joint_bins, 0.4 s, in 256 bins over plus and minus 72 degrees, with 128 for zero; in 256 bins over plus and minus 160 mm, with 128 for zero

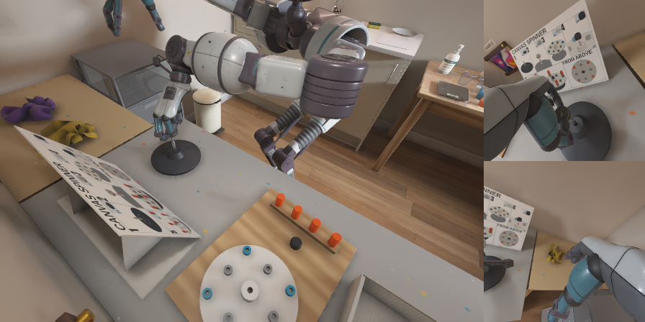R joints 147 42 -81 106 78 -92 63, 747 -105 1160, 0 0 -100, 100 0 0, 119, tips 21 -14 152, 30 130 154, 6 130 155. L joints -39 140 76 111 66 -99 116, 759 169 915, 0 0 -100, -68 -73 0, 18, tips 24 -32 133, 26 -86 135, 9 -56 79. Torso joints 288. Camera 861 782 1405, -37 -58 -72, -87 48 6

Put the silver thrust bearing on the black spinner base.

128 128 128 128 128 128 128 255 128 128 128 128 128 128 128 128 128 126 129 126 127 126 130 129 7 128 128 128 128 128 128 128 128 128 128
